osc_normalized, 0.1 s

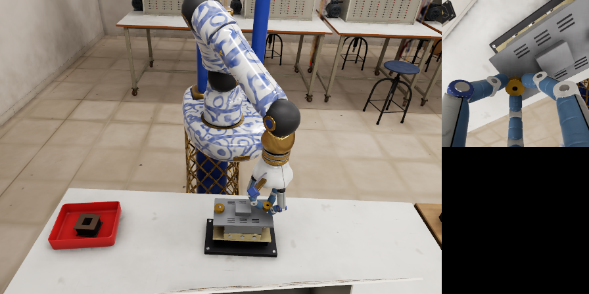R 528 24 139, -1 1 -100, -97 -25 0, 20, tips 0 -19 146, 16 9 146, -15 9 146. Base. Camera 1026 -203 703, -79 16 -59, 18 98 3

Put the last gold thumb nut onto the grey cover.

[0.000, 0.000, -0.017, 0.000, 0.000, 0.000, 0.94, 0.000, 0.000, 0.000, -0.007, 0.005, 0.002, 0.000, 0.000, 0.000, 0.000, 0.000, 0.000]
